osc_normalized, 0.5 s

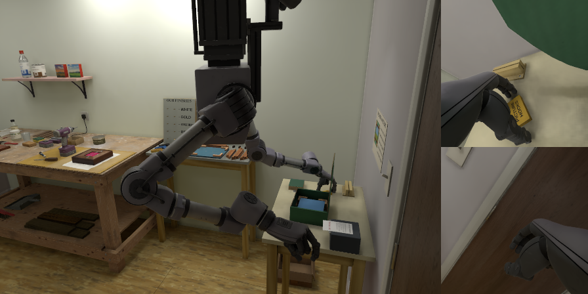R 238 -349 222, 40 -15 -91, 85 -31 42, 28, tips 15 26 125, 22 68 125, 5 68 125, -11 40 66, -27 38 59. L 505 451 18, 0 0 -100, -93 -36 1, 79, tips 15 1 125, 25 -93 126, 5 -94 126, -11 -40 66, -27 -37 59. Base. Camera 70 -1099 811, -8 94 -32, 100 8 -4

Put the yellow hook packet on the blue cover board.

[0.000, 0.000, 0.000, 0.000, 0.000, 0.000, 0.42, 0.000, 0.000, 0.000, 0.000, 0.000, 0.000, 0.000, 0.000, 0.000, 0.000, 0.000, 0.000, 0.000, 0.000, 0.000, -0.002, -0.002, -0.018, 0.000, 0.000, 0.000, -0.46, -0.001, -0.034, 0.000, -0.007, 0.032, 0.000, 0.000, 0.045, 0.000, 0.000, 0.000, 0.000, 0.000, 0.000, 0.000, 0.000, 0.000, 0.000]
